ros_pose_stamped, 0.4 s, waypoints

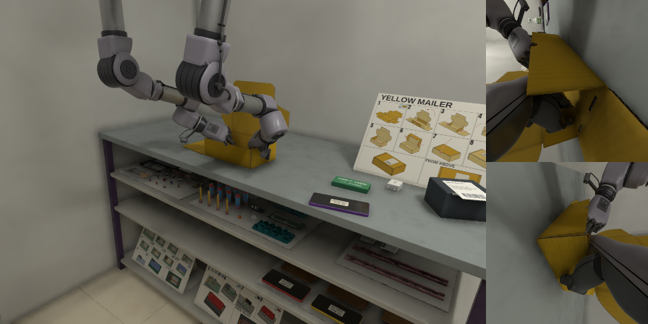R 389 -109 29, 66 -3 -75, 8 100 3, 3, tips 14 39 123, 21 57 124, 5 58 125, -12 58 121, -31 60 109. L 415 84 21, 77 -2 -64, 2 100 -1, 1, tips 12 -35 124, 21 -52 126, 5 -49 123, -12 -43 55, -28 -40 50. Base. Camera -559 -675 406, 77 54 -34, 58 -81 3
right_pose: {position: {x: 0.3893, y: -0.1087, z: 0.0294}, orientation: {x: 0.041, y: 0.935, z: 0.000, w: 0.353}}
right_gripper: {position: 0.0033}
right_thumb: {thumb_x: 0.0140, thumb_y: 0.0389, thumb_z: 0.1232}
right_index: {index_x: 0.0213, index_y: 0.0568, index_z: 0.1236}
right_middle: {middle_x: 0.0050, middle_y: 0.0576, middle_z: 0.1248}
right_ring: {ring_x: -0.0118, ring_y: 0.0583, ring_z: 0.1213}
right_little: {little_x: -0.0307, little_y: 0.0598, little_z: 0.1090}
left_pose: {position: {x: 0.4152, y: 0.0842, z: 0.0206}, orientation: {x: 0.007, y: 0.905, z: -0.010, w: 0.426}}
left_gripper: {position: 0.0005}
left_thumb: {thumb_x: 0.0116, thumb_y: -0.0351, thumb_z: 0.1243}
left_index: {index_x: 0.0208, index_y: -0.0523, index_z: 0.1259}
left_middle: {middle_x: 0.0050, middle_y: -0.0489, middle_z: 0.1234}
left_ring: {ring_x: -0.0118, ring_y: -0.0430, ring_z: 0.0555}
left_little: {little_x: -0.0278, little_y: -0.0403, little_z: 0.0503}
base: {forward: 0.0000, left: 0.0000, turn_left: 0.000}

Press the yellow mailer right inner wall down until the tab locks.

right_pose: {position: {x: 0.3865, y: -0.1083, z: 0.0334}, orientation: {x: 0.042, y: 0.934, z: 0.010, w: 0.355}}
right_gripper: {position: 0.0000}
right_thumb: {thumb_x: 0.0210, thumb_y: 0.0767, thumb_z: 0.1010}
right_index: {index_x: 0.0204, index_y: 0.0408, index_z: 0.1160}
right_middle: {middle_x: 0.0050, middle_y: 0.0466, middle_z: 0.1194}
right_ring: {ring_x: -0.0117, ring_y: 0.0528, ring_z: 0.1192}
right_little: {little_x: -0.0309, little_y: 0.0597, little_z: 0.1088}
left_pose: {position: {x: 0.4089, y: 0.0824, z: 0.0041}, orientation: {x: 0.009, y: 0.908, z: -0.003, w: 0.419}}
left_gripper: {position: 0.0006}
left_thumb: {thumb_x: 0.0157, thumb_y: -0.0510, thumb_z: 0.1200}
left_index: {index_x: 0.0200, index_y: -0.0449, index_z: 0.1232}
left_middle: {middle_x: 0.0050, middle_y: -0.0475, middle_z: 0.1226}
left_ring: {ring_x: -0.0117, ring_y: -0.0431, ring_z: 0.0554}
left_little: {little_x: -0.0273, little_y: -0.0395, little_z: 0.0512}
base: {forward: 0.0000, left: 0.0004, turn_left: 0.000}
